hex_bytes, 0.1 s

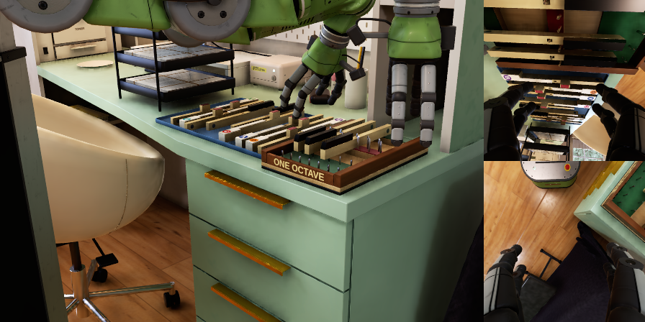R 232 231 766, 0 100 0, 19 0 98, 126, tips 18 -74 147, 18 74 147, -18 74 147, -18 -74 147. L 135 295 1144, -26 89 37, -74 6 -67, 96, tips 18 56 147, 18 -56 147, -18 -55 147, -18 55 146. Base. Camera 407, -1 35 94, 100 3 0

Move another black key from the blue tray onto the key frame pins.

80080080080080080000080080080080080080080080080080080080071579487E7D97F58123DE800800800800800800800800800800800800800800800
